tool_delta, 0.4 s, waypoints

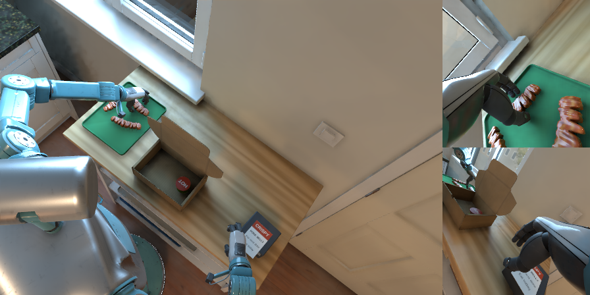R 184 1175 211, -9 94 32, 19 -30 93, 40, tips 15 19 124, 21 74 125, 4 74 125. L -174 1297 770, 4 100 4, -74 6 -67, 48, tips 15 -15 124, 21 -77 125, 5 -79 125. Base. Camera 1318, 12 90 42, 99 -13 0

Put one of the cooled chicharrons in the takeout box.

R500500500500500500501t500500500i500500500m500500500 L500500500500500500480t500488500i500512500m500513500 B500500500
